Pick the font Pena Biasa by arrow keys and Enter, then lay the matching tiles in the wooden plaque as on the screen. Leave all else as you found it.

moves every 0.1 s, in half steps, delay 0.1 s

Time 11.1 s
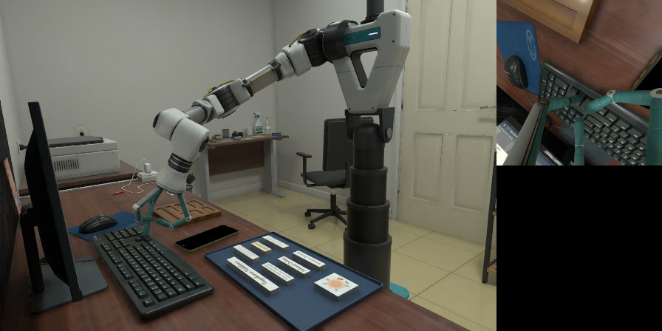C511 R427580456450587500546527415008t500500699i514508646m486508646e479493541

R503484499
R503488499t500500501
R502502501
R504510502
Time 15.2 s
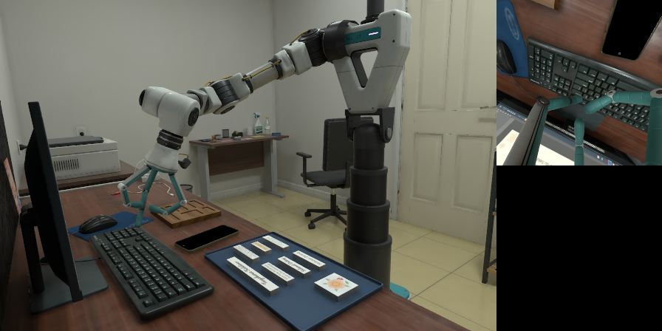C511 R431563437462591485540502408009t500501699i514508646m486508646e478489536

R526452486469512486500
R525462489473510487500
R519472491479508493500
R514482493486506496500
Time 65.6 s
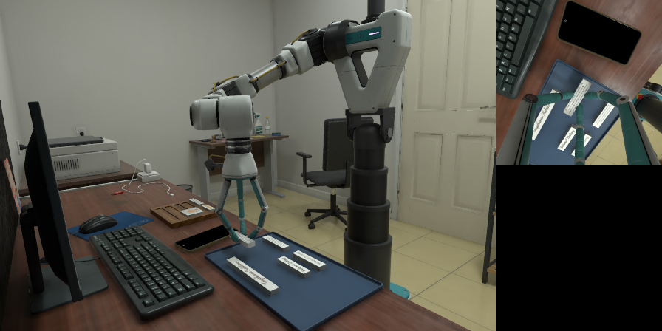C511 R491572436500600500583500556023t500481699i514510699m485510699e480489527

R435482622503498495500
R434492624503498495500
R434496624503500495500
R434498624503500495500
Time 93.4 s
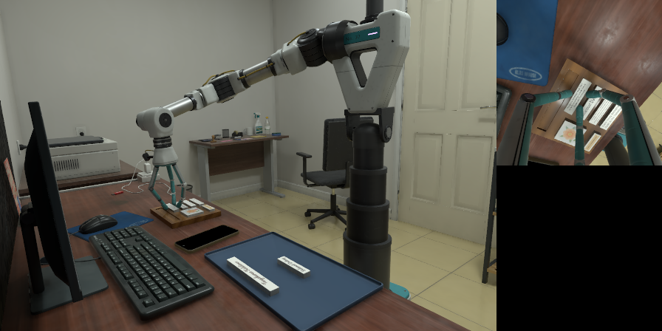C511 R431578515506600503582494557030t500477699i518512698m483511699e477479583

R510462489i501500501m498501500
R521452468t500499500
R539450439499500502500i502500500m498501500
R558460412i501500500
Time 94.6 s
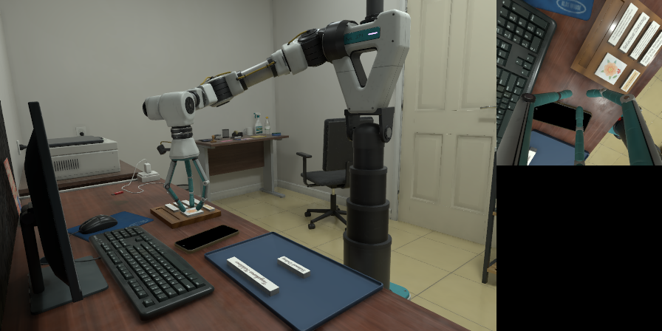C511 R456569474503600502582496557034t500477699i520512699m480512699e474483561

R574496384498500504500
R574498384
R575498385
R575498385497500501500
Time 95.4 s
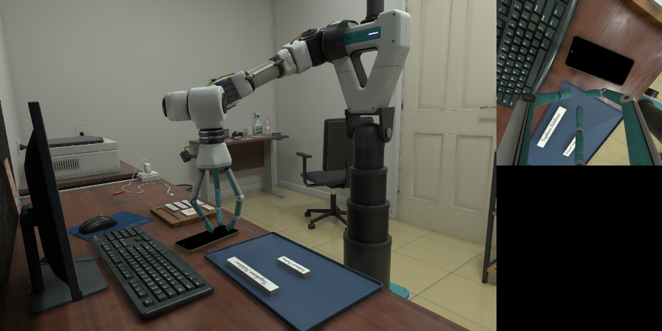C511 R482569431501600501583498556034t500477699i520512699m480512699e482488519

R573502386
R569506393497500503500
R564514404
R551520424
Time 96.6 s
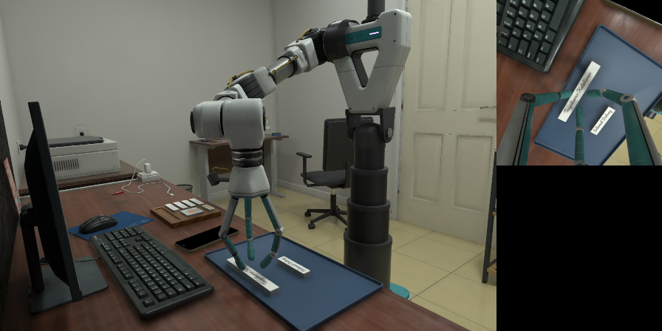C511 R498577405500600500583500556034t500477699i520512699m480512699e499489493

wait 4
R504498502
hold
hold
hold
R502508501t500497500i503501500m497501500
R502518501
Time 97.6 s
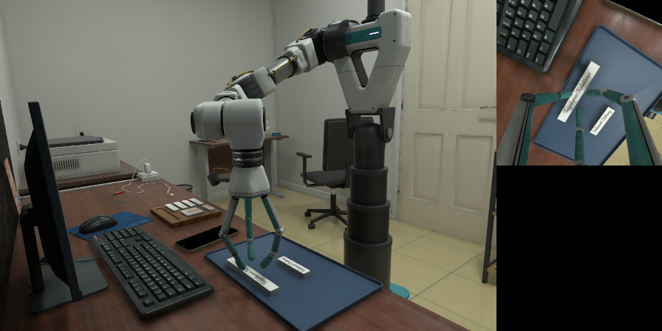C511 R498577405500600500583500556034t500476699i520512699m480512699e499489494

R504524502
R503522499
R503514499
R503508499
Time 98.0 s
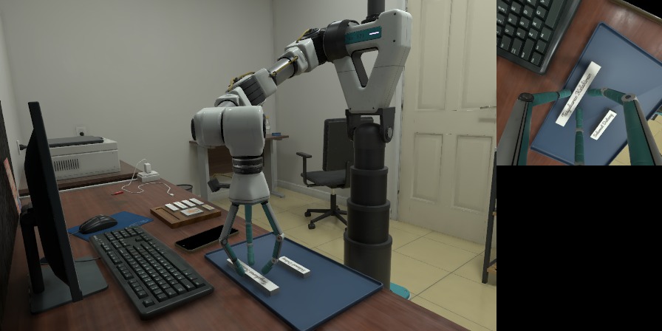C511 R498581405500600500583500556040t500474699i523513699m478513699e500491493

hold
hold
hold
Rt500502500i498499500m501499500
Rt500505500i496498500m503498500
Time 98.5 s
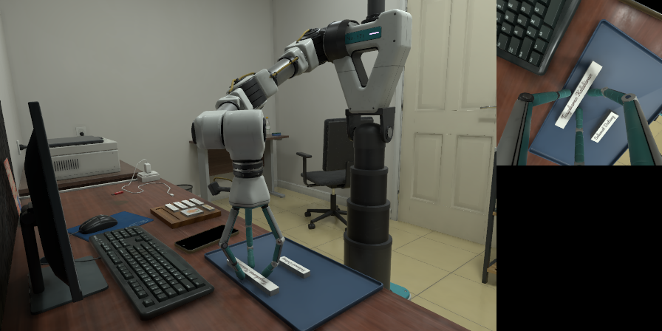C511 R498582405500600500583500556039t500474699i523513699m478513699e500491493

hold
Rt500504500i496498500m503498500
Rt500499500i497498500m503498500
Rt500499500i497498500
Rt500504499i497498499m503498499
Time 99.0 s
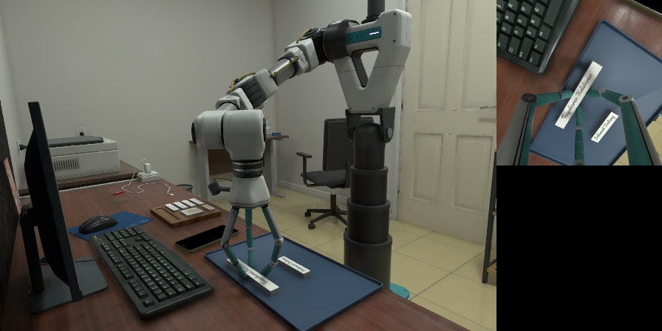C511 R498582405500600500583500556031t500477700i518511699m482511699e500491493

Rt500506499i496498499m503498499
Rt500506499i496497499m503498499
R503496499m503497499
R502490501
R500472504
R494452513
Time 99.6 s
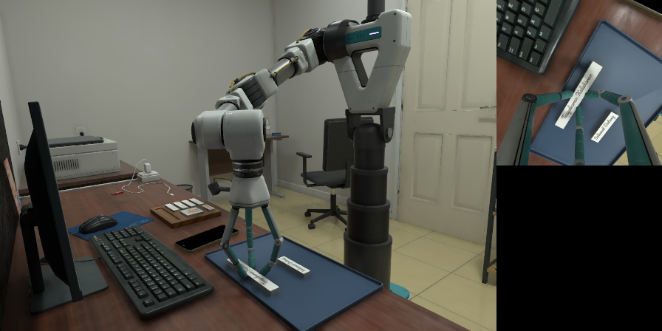C511 R498582405500600500583500556027t500479699i516510699m483510699e500490493

R477438536501500498500
R457434564
R438448590502500496500
R429464606502500496500
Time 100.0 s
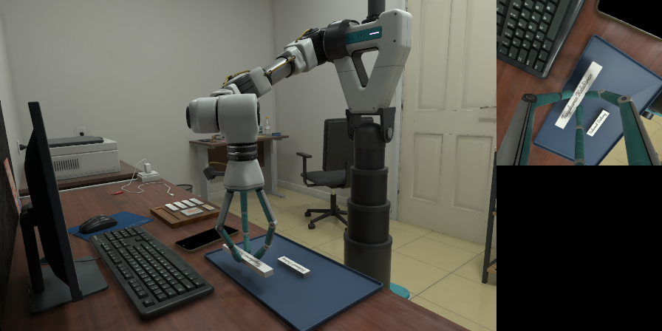C511 R493572412500600500583500556027t500479699i516510699m483510699e490488503

R422480611503500495500
R423490614
R421496613504498495500
R423498614
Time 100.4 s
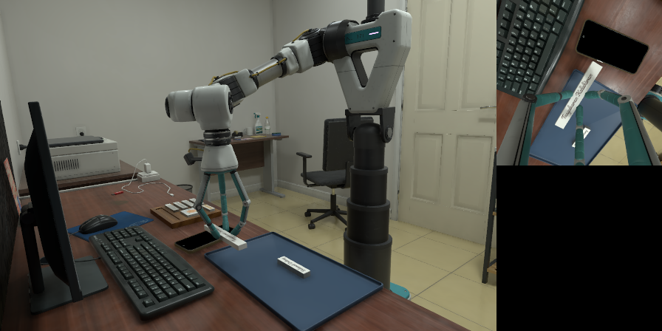C511 R480569431503600501583497556027t500479699i516510699m483510699e480487522

R421496613503498497500
R421496613502500496500
R420496615502500496500
R420498615502500496500
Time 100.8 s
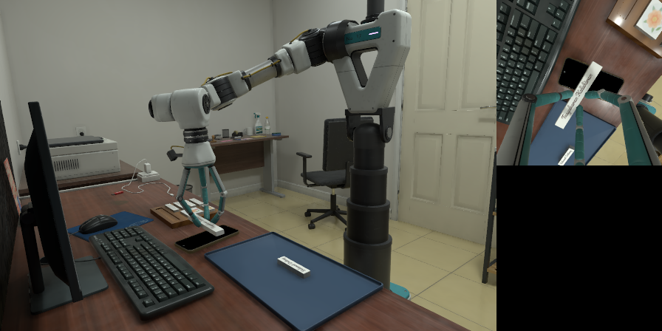C511 R466569451505600502582495557027t500479699i516510699m483510699e475485540

R423496614503498497500
R421496613504498495500
R421496613i498496499
R420496615502500496500
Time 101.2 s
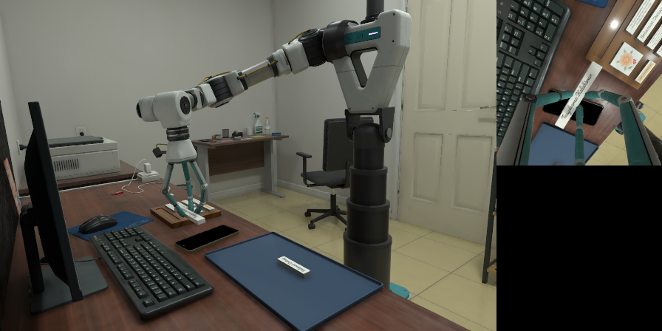C511 R452569471507600503582492557027t500479699i516510699m483510699e473482555

R423498614502500496500
R424500612
R430506602
R438512590503498499500
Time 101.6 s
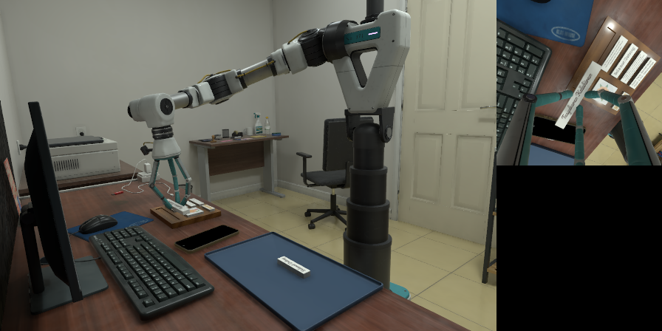C511 R439569491510599504581490557027t500479700i516510699m484510699e474480567

R455522568
R471528544
R485528524
R495520511
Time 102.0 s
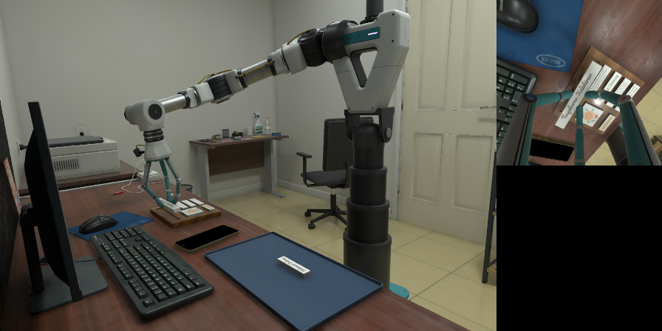C511 R431572502510599505581489558027t500479700i516510699m484510699e474480570

R502512501
hold
R503500499
hold
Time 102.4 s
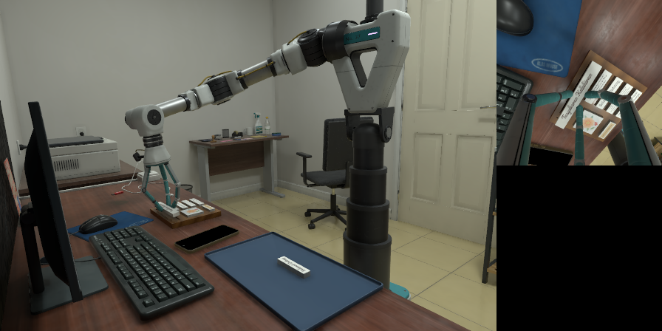C511 R430576503510599505581489558027t500479700i516510699m484510699e475481569

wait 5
R504496500
hold
hold
R503496499
hold
Ri498497499m501497500
R504500500
R504504500500502500500
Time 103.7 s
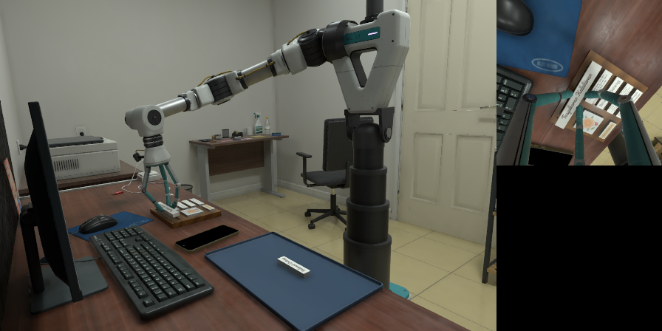C511 R430576503510599505581489558027t500479700i516510699m483510699e475481569

R506508501
R504508500
R504506500
R500504500
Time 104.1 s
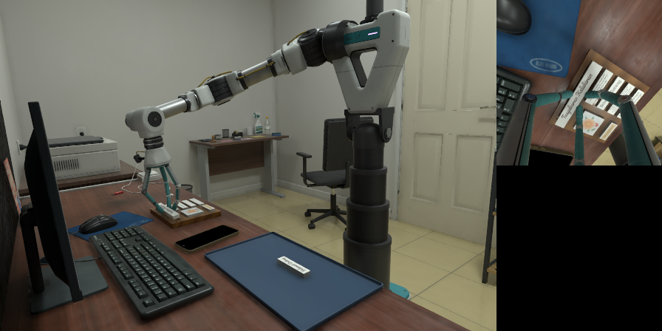C511 R431577503510599505581489557027t500479700i516510699m483510699e475482569

R500502500499500502500
R502502501497500505500
R504502500497500507500
R506500501498500508500
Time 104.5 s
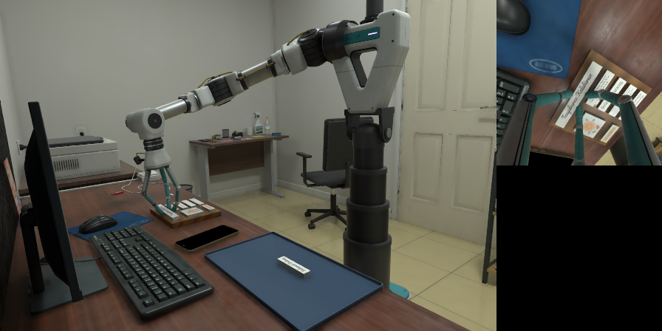C511 R430579503509600504581490557027t500479700i516510699m483510699e475482570

R504500502
hold
hold
hold
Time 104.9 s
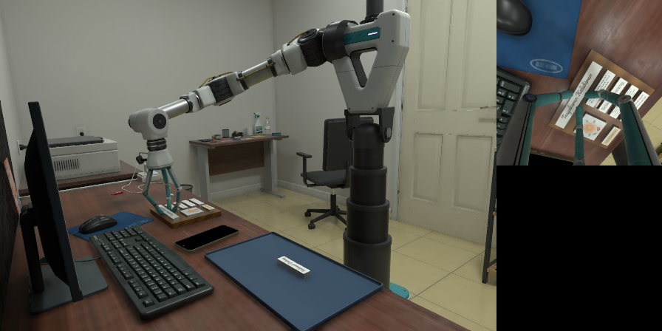C511 R430579503506600504582493557027t500479699i516510699m483510699e475482571

Rt500503499i499498499m501498499
Rt500500501i500500501m501500500
Rt500499500i501500500m499500500
Rt500498500i502500500m498501500
Rt500497500i502501500m497501500
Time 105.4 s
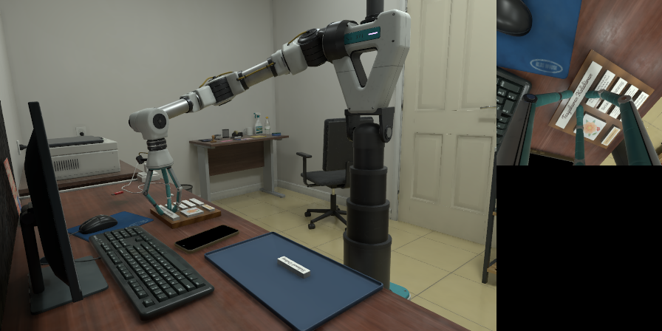C511 R430579503506600504582493557029t500478700i516511699m483511699e475482571

Rt500496500i503501500m497501500
R503498499i503501500
Rt500496500
Ri502501500
R503494499t500497501i502501500
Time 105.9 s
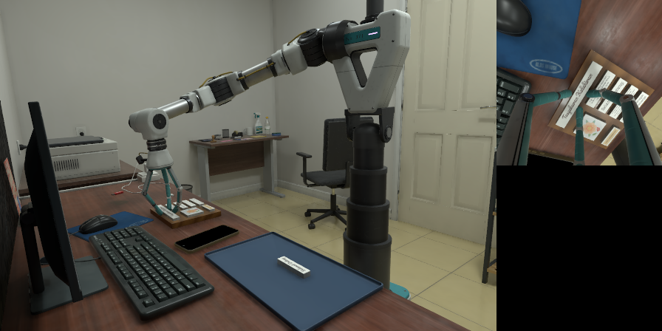C511 R430579503506600504582493557034t500475699i519512699m480513699e475482571

R503490499t500497501
R503486499i501501500
R503474499t500501500m499500500
R503458499t500502500
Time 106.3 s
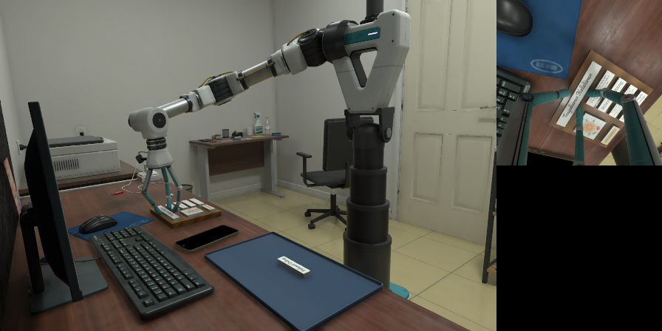C511 R430577503506600504582493557038t500473700i521513699m479513699e475481571

R503434499t500502500
R504412502i501500500
R502400501
R503406499
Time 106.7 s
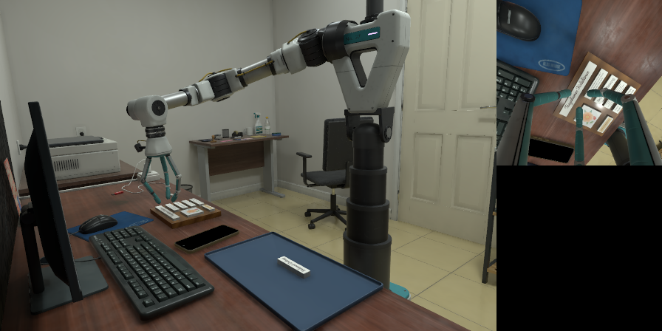C511 R430565503506600504582493557037t500475700i521513699m479513699e474476574

R503424499500500500500
R504446500
R504464500
hold
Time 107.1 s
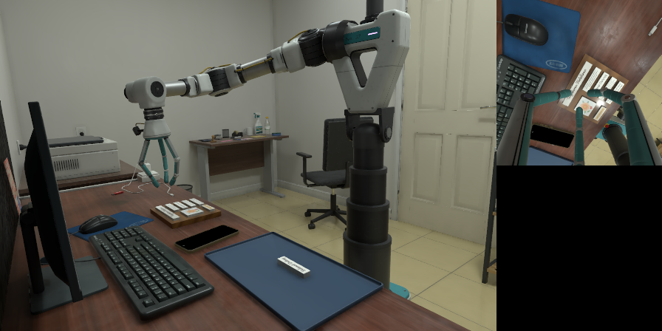C511 R430554503505600504582493557037t500475700i522513699m479513699e473472576

hold
hold
hold
Rt500495500i505502500m495503500
Rt500489500i510505500m490505500
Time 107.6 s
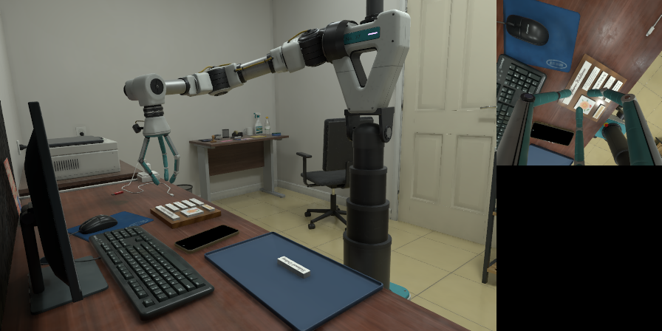C511 R430553503506600504582493557040t500473700i523513699m478513699e473472576

Rt500485500i513507500m486508500
Rt500484500i514508500m485508500
Rt500484500i515509500m485509500
Rt500484500i515509500m485508500
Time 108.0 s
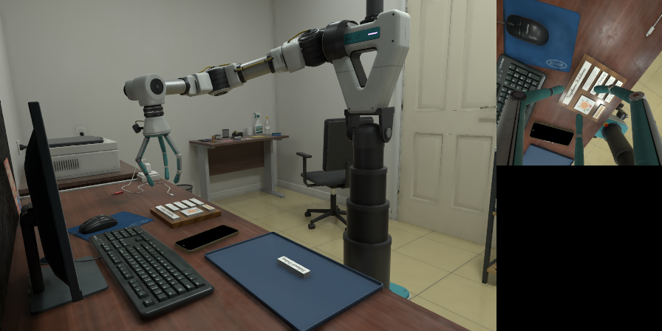C511 R430553503506600504582493557082t500452700i541523699m459524700e473472576

Rt500484500i515509500m485508500
Rt500484500i515508500m486508500
Rt500484500i514508500m486509500
Rt500484500i514508500m486509500
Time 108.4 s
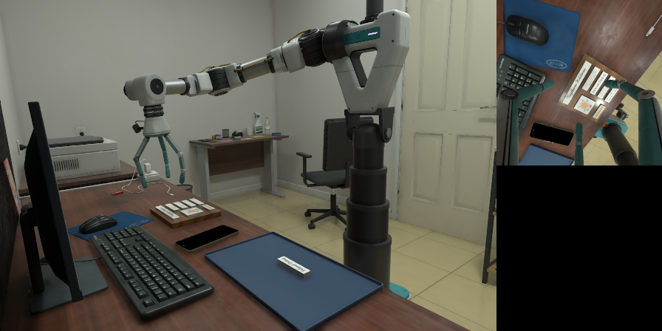C511 R430553503506600504582493557127t500430700i561535700m440535700e473472576

Rt500484500i514509500m485509500
Rt500484500i515509500m485508500
Rt500485500i513508500m487507500
hold
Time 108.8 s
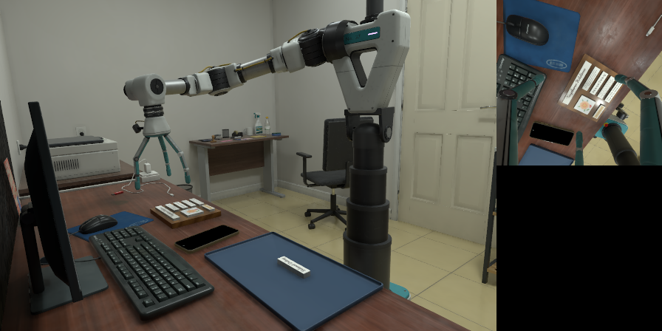C511 R430553503506600504582493557173t500407700i581547700m419547700e473472576

hold
hold
hold
hold
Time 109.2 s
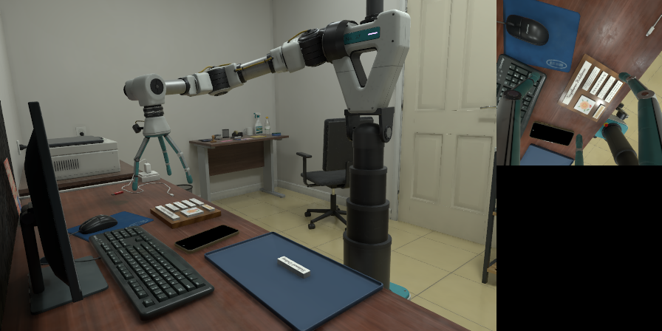C511 R430553503506600504582493557175t500403700i583548700m416548700e473472576

hold
hold
hold
hold
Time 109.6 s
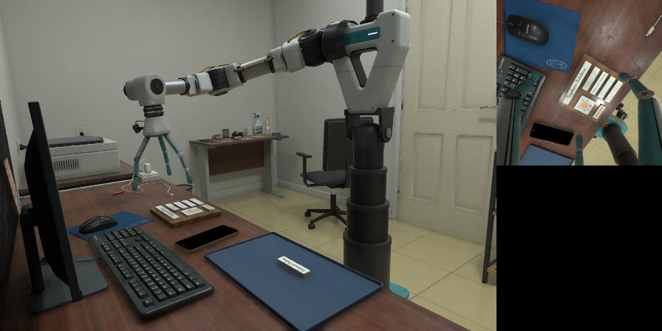C511 R430553503506600504582493557175t500403700i583548700m417548700e473472576

done
